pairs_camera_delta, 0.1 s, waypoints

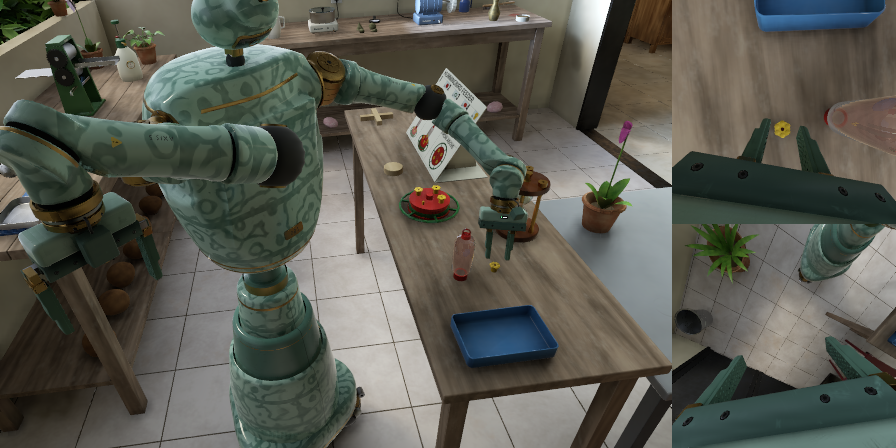R -286 90 584, 5 81 59, 65 -47 60, 110. L 423 79 1200, -2 96 28, -98 -8 19, 37. Base. Camera 845, -5 -81 -58

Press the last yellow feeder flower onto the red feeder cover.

R: position x=+0 y=+0 z=+0 rotation rx=-0.1 ry=+0.0 rz=-0.1 | L: position x=+2 y=+29 z=+24 rotation rx=+0.5 ry=+0.7 rz=+0.1 | base forward=+0 left=+0 turn_left=+0.0
